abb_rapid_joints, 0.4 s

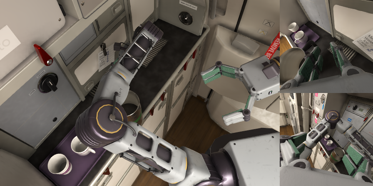R joints 102 7 -47 119 -87 60 30, 190 225 424, -9 92 -37, 100 9 0, 112. L joints -26 132 29 106 94 -109 -47, 489 480 171, -17 69 -71, 97 22 -2, 35. Torso joints 497. Camera -32 418 906, 49 -3 -87, -16 -98 -6
T_ROB_R: MoveAbsJ [101.6,7.3,-47.2,118.7,-87.3,59.8,30.4], vmax, fine, tool0;
T_ROB_R: g_MoveTo 111.9;
T_ROB_L: MoveAbsJ [-26.3,132.4,28.8,106.2,93.8,-109.2,-46.9], vmax, fine, tool0;
T_ROB_L: g_MoveTo 34.6;
Set_torso [497.3];

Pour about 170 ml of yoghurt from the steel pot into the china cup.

T_ROB_R: MoveAbsJ [101.7,7.3,-47.2,118.7,-87.3,59.8,30.4], vmax, fine, tool0;
T_ROB_L: MoveAbsJ [-29.4,135.7,25.6,99.9,102.2,-111.4,-35.6], vmax, fine, tool0;
